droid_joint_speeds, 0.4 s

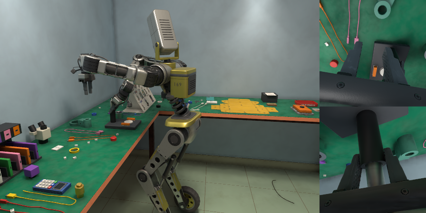R joints 102 -12 -117 102 59 -74 120, 398 111 104, 62 5 -79, -9 100 0, 37. L joints 111 44 -104 89 105 -92 -128, 486 229 244, 0 0 -100, 15 -99 0, 35. Torso joints 357. Base. Camera -583 1331 540, 44 -86 -26, -89 -45 -1

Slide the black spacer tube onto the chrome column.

[0.00, 0.00, 0.00, 0.00, 0.00, 0.00, 0.00, 0.55, 0.00, 0.00, 0.00, 0.00, 0.00, 0.00, 0.00, 0.68, 0.000, 0.000, 0.000, 0.000]
